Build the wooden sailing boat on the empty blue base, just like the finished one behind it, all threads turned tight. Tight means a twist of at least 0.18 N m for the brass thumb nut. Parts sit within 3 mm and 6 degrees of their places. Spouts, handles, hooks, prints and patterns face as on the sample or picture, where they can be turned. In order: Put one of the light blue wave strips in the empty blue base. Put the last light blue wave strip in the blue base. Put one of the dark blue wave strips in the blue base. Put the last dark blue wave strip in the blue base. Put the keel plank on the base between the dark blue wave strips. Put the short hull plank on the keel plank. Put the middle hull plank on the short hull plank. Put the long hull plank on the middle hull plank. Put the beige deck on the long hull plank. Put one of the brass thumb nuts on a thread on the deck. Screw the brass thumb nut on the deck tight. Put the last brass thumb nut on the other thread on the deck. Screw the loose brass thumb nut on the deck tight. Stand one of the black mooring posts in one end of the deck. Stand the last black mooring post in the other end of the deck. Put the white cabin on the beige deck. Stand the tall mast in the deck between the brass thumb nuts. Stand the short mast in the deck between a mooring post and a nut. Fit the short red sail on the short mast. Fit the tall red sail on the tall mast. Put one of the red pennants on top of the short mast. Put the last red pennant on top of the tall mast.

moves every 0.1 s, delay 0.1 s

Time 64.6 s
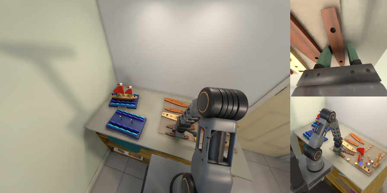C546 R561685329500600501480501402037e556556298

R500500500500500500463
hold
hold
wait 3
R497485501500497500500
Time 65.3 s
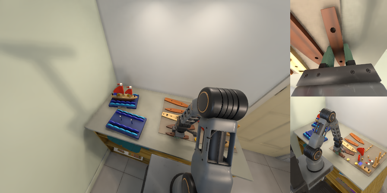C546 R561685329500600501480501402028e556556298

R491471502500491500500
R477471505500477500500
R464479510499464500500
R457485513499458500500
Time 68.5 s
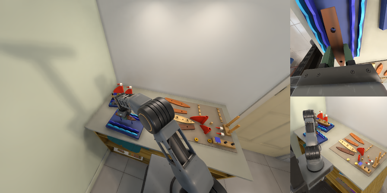C546 R463661354500600500534500594028e509569297

R500509500
R500508500
R500508500
R500507500
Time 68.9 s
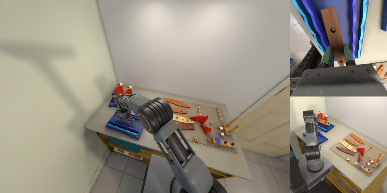C546 R463665354500600500534500594028e508571298

R500504500
hold
R500500500
hold
R500502500
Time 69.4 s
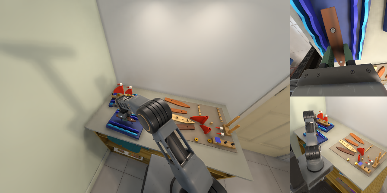C546 R463666354500600500534500594028e508572298

R500511500
R501520500
R501525500
R500525500
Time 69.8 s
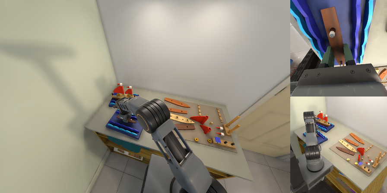C546 R463672354501600500534500594028e507574299

R500519500
R500513500
hold
R500502500
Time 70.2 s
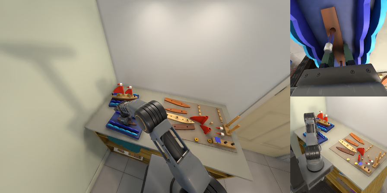C546 R463680355500600500534500594028e505579302

hold
hold
R500501500500500500512
hold
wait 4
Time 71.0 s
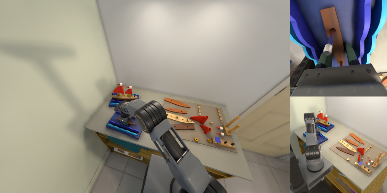C546 R463680354500600500534500594040e505579302

hold
hold
R501485500500501501514
R502469500
R507458502500505500500
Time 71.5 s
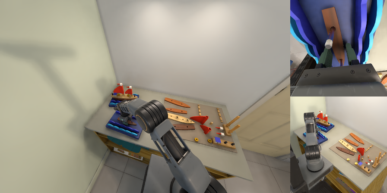C546 R463676354500600500535500594040e506578301

R514456504500511499500
R526462508500520500500
R537472510500529500500
R545485513500535500500
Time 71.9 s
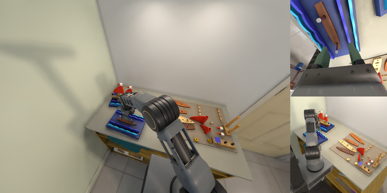C546 R474657357500600500561500580054e515565297

R548497514500537500500
R550504514500538500500
R550506514499539499500
R549507514500540499500
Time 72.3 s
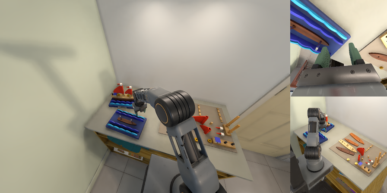C546 R496658364500600500594500533054e525561299

R549507514500539500500
R549507514500539500500
R549507514500540500500
R549507514500539499500
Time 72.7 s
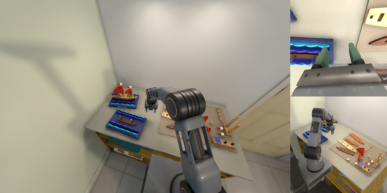C546 R514661369500600500598500482054e532562302

R549507514500539499500
R549507514500539500500
R549507515500539500500
R549507515500539499500
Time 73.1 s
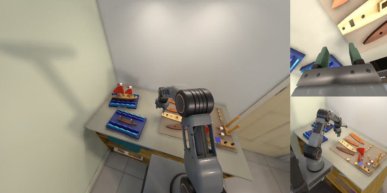C546 R536664375500600500571500430054e541564306

R549508514500539499500
R549507514501538500500
R549507514501538500500
R547511513500536500500
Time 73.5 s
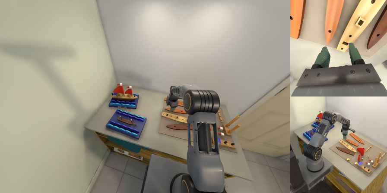C546 R558667381500600500520500402054e551569311

R542516512500532499500
R528522508500521499500
R513525504500510500500
R503517501
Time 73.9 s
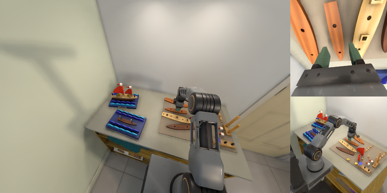C546 R573676386500600500479500402054e561580316

hold
hold
R500500500
hold
R500500500
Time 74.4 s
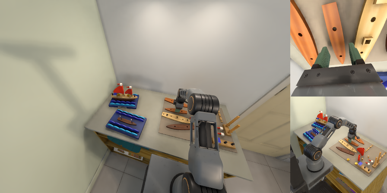C546 R573678386500600500479500402054e561581317

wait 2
R500508500
R500515500
R500518500
R500515500
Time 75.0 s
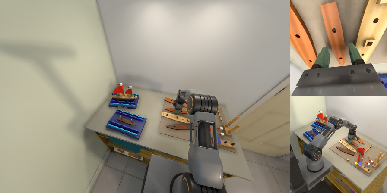C546 R573682386500600500479500402054e561584318

R500510500
hold
hold
R500499500500501500460
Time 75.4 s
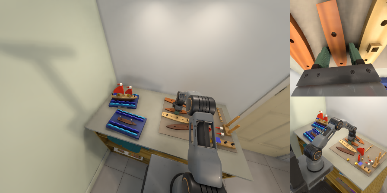C546 R573685386500600500479500402054e561585319

R500500500500501500460
R500500500500500500460
R500500500500500500460
R500500500500500500460
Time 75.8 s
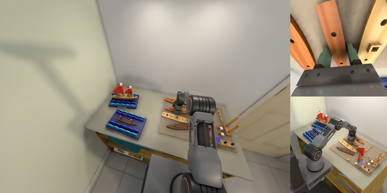C546 R573685386500600500478500402039e561585319

R500500500500500500490
R500500500500500500490
R500500500500500500490
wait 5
R499484500500499500500
R495470499500496500500
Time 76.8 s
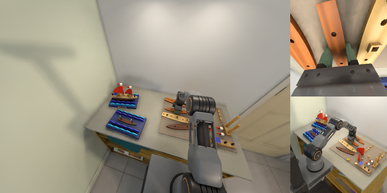C546 R573683386500600500479500402038e561584318

R478470494500483500500
R460481488500470500500
R450486486500463500500
R449488485500461500500
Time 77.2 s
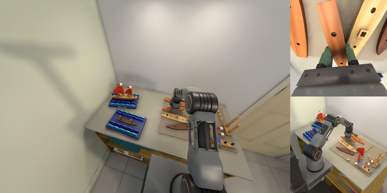C546 R558673382500600500518500402038e553573313

R450489486500461500500
R449489486499461500500
R449489486499461500500
R449489485500460500500
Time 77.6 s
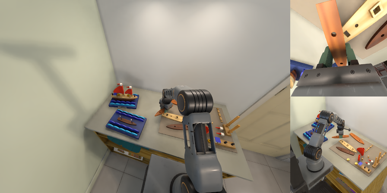C546 R536668376501600500570500428038e542567309

R449489485500460500500
R450489486499460500500
R450489487499459501500
R449490486500460501500
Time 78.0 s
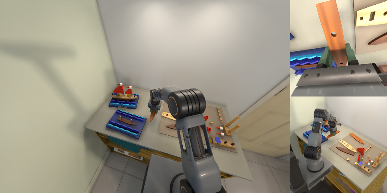C546 R514664369501600500598499482038e532564304

R449489486500460500500
R449489486500460500500
R450489486499460500500
R450489486499460500500
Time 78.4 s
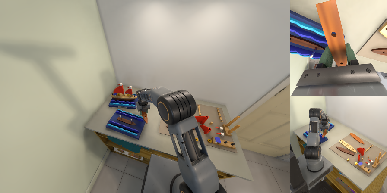C546 R491659363501600500591499542038e522563300

R449490486500460501500
R449490486500461501500
R450492486500462500500
R455497487500466500500
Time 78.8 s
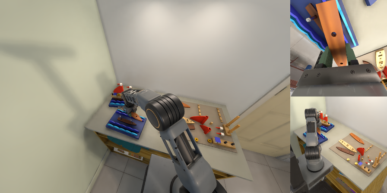C546 R469655357501600500552499585038e513566296

R472511492500479500500
R490523497500492500500
R500519500
hold
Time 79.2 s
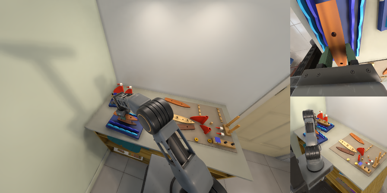C546 R462661355501600500534499594038e508570297

R501500500
hold
hold
hold
hold
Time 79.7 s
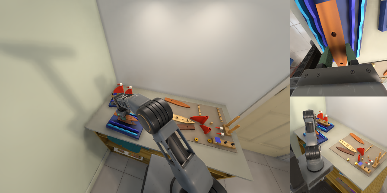C546 R462661355501600501535499594038e508570297

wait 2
R500503500
R500507500
R499508500499500501500
R500508500
